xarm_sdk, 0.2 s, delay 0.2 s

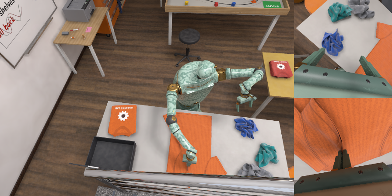R 705 -345 57, 23 -14 -96, 49 87 -1, 3. L 478 250 293, 47 -1 -88, 1 -100 1, 110. Base. Camera 994 -656 1766, -53 10 -85, 32 94 -9
right.set_servo_cartesian([704.9, -345.1, 56.7, -179.6, 15.3, 150.7])
right.set_gripper_position(26)
left.set_servo_cartesian([477.9, 249.9, 293.3, 179.3, -28.0, 0.7])
left.set_gripper_position(850)
base.move(0.0, 0.0, 0.0)

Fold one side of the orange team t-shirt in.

right.set_servo_cartesian([705.3, -342.4, 31.7, -179.7, 15.5, 150.7])
right.set_gripper_position(19)
left.set_servo_cartesian([477.4, 249.8, 293.7, 179.3, -28.0, 0.7])
